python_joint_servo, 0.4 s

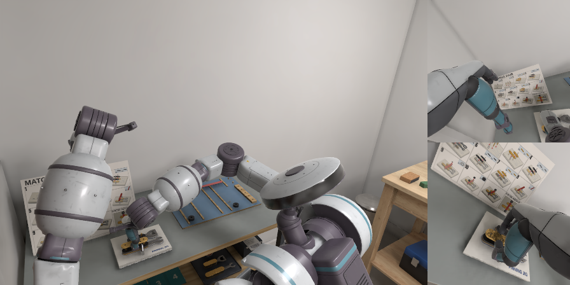R joints 140 -4 -96 94 69 -98 113, 669 283 55, 1 0 -100, 96 -30 1, 10, tips 24 36 134, 26 77 135, 9 56 79. L joints 145 68 -54 106 82 -96 38, 659 397 449, 24 -8 -97, -97 -4 -24, 119, tips 22 14 152, 30 -130 154, 6 -130 154. Torso joints 271. Base. Camera -163 690 884, 64 -65 -40, -70 -71 3
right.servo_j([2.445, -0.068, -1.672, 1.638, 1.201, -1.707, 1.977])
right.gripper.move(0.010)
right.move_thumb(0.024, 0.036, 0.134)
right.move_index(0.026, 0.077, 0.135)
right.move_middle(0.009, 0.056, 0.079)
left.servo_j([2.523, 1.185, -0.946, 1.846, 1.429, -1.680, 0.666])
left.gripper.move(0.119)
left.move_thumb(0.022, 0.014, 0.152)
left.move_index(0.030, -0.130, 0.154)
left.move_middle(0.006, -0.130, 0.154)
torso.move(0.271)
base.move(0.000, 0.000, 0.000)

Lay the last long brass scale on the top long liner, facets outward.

right.servo_j([2.439, -0.066, -1.676, 1.644, 1.193, -1.701, 1.975])
right.gripper.move(0.000)
right.move_thumb(0.025, 0.049, 0.128)
right.move_index(0.029, 0.063, 0.129)
right.move_middle(0.009, 0.055, 0.079)
